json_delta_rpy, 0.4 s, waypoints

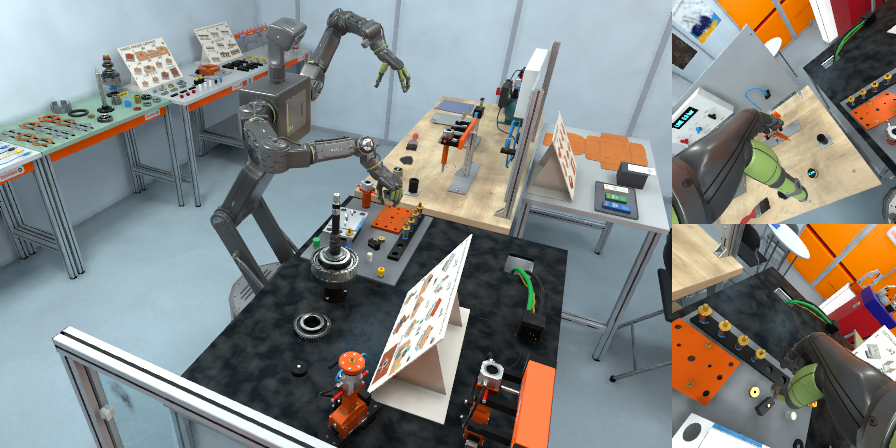R 562 -212 1019, -1 0 -100, 100 6 -1, 15, tips 15 26 124, 16 68 125, 6 44 74, -10 41 66, -22 39 59. L 409 214 1281, 0 0 -100, -100 0 0, 96, tips 15 12 123, 21 -106 124, 4 -106 125, -13 -107 122, -28 -104 102. Base. Camera 938 -1598 1834, -32 78 -54, 92 40 3

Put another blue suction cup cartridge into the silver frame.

{"right": {"position": {"x": 61.3, "y": 31.5, "z": -37.8}, "rotation": {"roll": -0.2, "pitch": -0.4, "yaw": 0.5}, "grip": 0.07, "thumb": {"thumb_x": 0.0, "thumb_y": 3.4, "thumb_z": 0.0}, "index": {"index_x": -1.0, "index_y": -4.0, "index_z": 0.2}, "middle": {"middle_x": 0.1, "middle_y": -0.2, "middle_z": 1.1}, "ring": {"ring_x": 0.0, "ring_y": -0.5, "ring_z": 0.8}, "little": {"little_x": 0.4, "little_y": 0.0, "little_z": 0.8}}, "left": {"position": {"x": 0.4, "y": 0.6, "z": -0.1}, "rotation": {"roll": -0.1, "pitch": 0.0, "yaw": 0.0}}}
